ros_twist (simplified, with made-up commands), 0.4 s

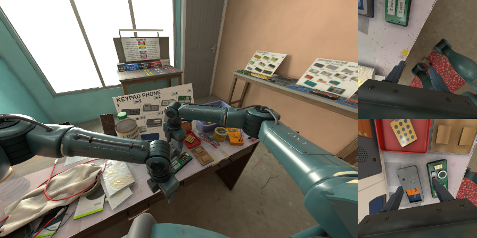R 526 -101 61, 0 1 -100, -87 -49 0, 74. L 319 -18 62, 0 0 -100, -88 -48 0, 64. Base. Head -14 36. Camera 114 -21 530, 78 -20 -59, -24 -97 0

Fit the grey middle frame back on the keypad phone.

right_twist: {linear: {x: 0.025, y: 0.056, z: -0.001}, angular: {x: 0.00, y: 0.00, z: 0.00}}
right_gripper: {position: 0.074}
left_twist: {linear: {x: -0.001, y: 0.001, z: 0.001}, angular: {x: 0.00, y: 0.00, z: 0.00}}
left_gripper: {position: 0.064}
cmd_vel: {linear: {x: 0.000, y: 0.000}, angular: {z: 0.000}}
head: {pan: 0.00, tilt: 0.00}
